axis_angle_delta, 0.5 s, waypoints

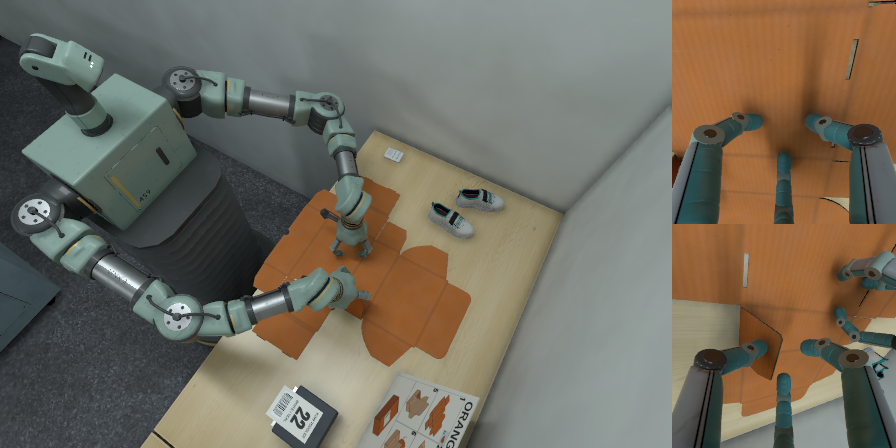R 624 79 76, 12 41 -90, 27 86 43, 44, tips 0 -30 147, 26 15 146, -26 15 146. L 540 208 19, 0 -7 -100, -50 86 -6, 56, tips 0 36 146, 31 -18 147, -31 -18 147. Base. Camera 803 -212 1111, -28 38 -88, 85 53 -4

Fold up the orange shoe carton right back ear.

right position: 0.1 3.6 -4.1; rotation: -0.97 0.25 0.02 6.1; gripper: 4.3; thumb: 0.0 0.0 0.0; index: 0.0 0.1 0.0; middle: 0.0 0.1 0.0
left position: -0.3 -0.1 -1.0; rotation: -1.00 -0.04 -0.01 1.2; gripper: 5.9; thumb: 0.0 0.5 0.3; index: 0.0 0.0 0.0; middle: 0.0 0.0 0.0
base: 0.0 0.0 0.0
